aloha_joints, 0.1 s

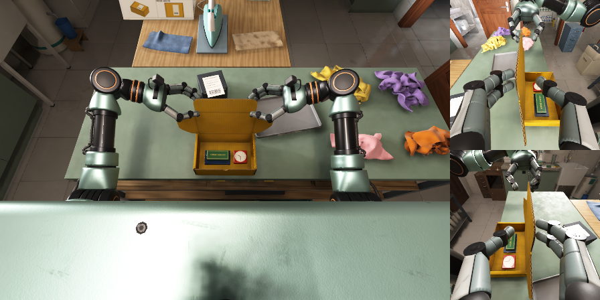R joints 12 12 98 79 -95 15, 483 -90 1124, 3 91 -41, 100 0 8, 35, tips 0 -26 146, 12 25 146, -12 26 146. L joints 13 13 97 80 -96 14, 485 93 1125, 2 -91 -40, -100 1 -8, 35, tips 0 27 146, 12 -25 146, -12 -26 146. Torso joints 889. Base. Head 0 66. Camera 113 0 1627, 41 0 -91, 0 -100 0
[0.234, 0.222, 1.685, 1.394, -1.667, 0.249, 0.28, 0.000, 0.027, 0.146, 0.012, -0.025, 0.146, -0.012, -0.026, 0.146, 0.216, 0.215, 1.712, 1.378, -1.651, 0.267, 0.28, 0.000, -0.026, 0.146, 0.012, 0.025, 0.146, -0.012, 0.026, 0.146, 0.889, 0.000, 0.000, 0.000, 0.002, 1.150]

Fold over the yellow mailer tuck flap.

[0.227, 0.207, 1.689, 1.376, -1.660, 0.250, 0.21, 0.000, 0.022, 0.146, 0.012, -0.021, 0.146, -0.012, -0.022, 0.146, 0.216, 0.201, 1.709, 1.362, -1.653, 0.264, 0.20, 0.000, -0.022, 0.146, 0.012, 0.021, 0.146, -0.012, 0.021, 0.146, 0.889, 0.000, 0.000, 0.000, 0.004, 1.150]
